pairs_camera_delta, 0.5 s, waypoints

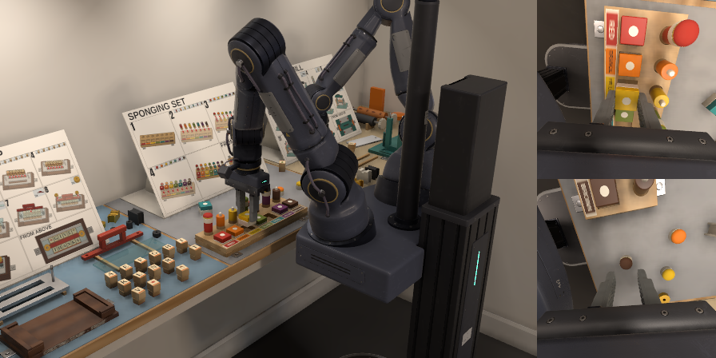R 127 -10 1945, -1 92 40, -69 -29 66, 32. L -53 89 1749, -1 92 40, -75 -27 61, 31. Base. Camera 840, 1 -92 -40

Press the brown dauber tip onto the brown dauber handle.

R: position x=-1 y=+27 z=+10 rotation rx=+0.0 ry=-0.3 rz=-0.1 | L: position x=-1 y=+8 z=+3 grip=-31 | base forward=+0 left=+1 turn_left=+0.0
